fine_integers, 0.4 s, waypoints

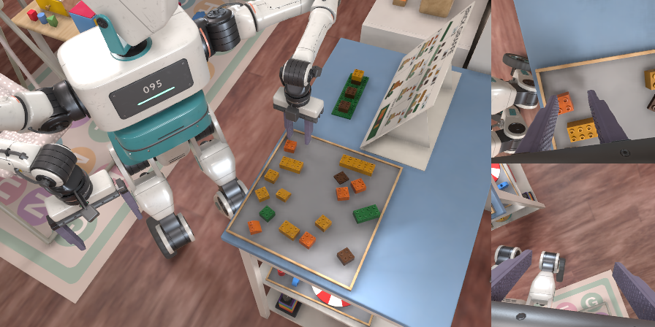R 369 -241 990, 0 0 -100, 0 -100 0, 128. L 291 324 822, 0 1 -100, 87 49 0, 46. Camera 932 -99 1829, -53 20 -82, 50 86 -11
36938,-24073,99003,31399,-15,17,12800,29051,32449,82202,-15773,-27054,-131,4627

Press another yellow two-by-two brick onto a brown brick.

36950,-24074,98999,31414,-10,9,12800,33830,19642,81601,-16280,-26874,9,4627
